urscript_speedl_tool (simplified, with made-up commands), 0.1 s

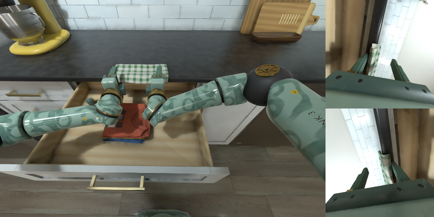R -14 325 453, 4 5 100, 1 100 -5, 66. L -201 325 453, -11 6 99, -1 -100 6, 66. Base. Head 0 50. Camera 506, 0 77 64, 100 0 0

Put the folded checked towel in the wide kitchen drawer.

right: speedl(in_tool([0.004, -0.037, -0.011, 0.06, 0.01, 0.00]), a=5)
right: rq_move(101)
left: speedl(in_tool([-0.003, 0.034, -0.004, -0.10, 0.01, -0.01]), a=5)
left: rq_move(102)
set_base([0.000, 0.000, 0.00])
set_head([0.00, 0.00])
